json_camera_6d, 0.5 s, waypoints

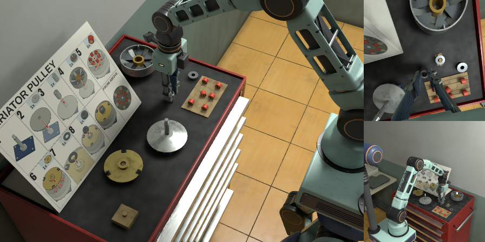R -34 -89 1399, 0 62 78, 46 -69 56, 23. Base. Camera 1085, 0 -62 -78
{"arm": {"position": [-0.034, -0.089, 1.399], "rotation": [-0.889, -0.360, 0.284, 0.459, -0.694, 0.555], "gripper": 0.023}, "base": [0.000, 0.000, 0.000]}

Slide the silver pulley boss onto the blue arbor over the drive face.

{"arm": {"position": [-0.040, -0.067, 1.240], "rotation": [-0.889, -0.361, 0.283, 0.459, -0.693, 0.556], "gripper": 0.014}, "base": [0.000, 0.000, 0.000]}
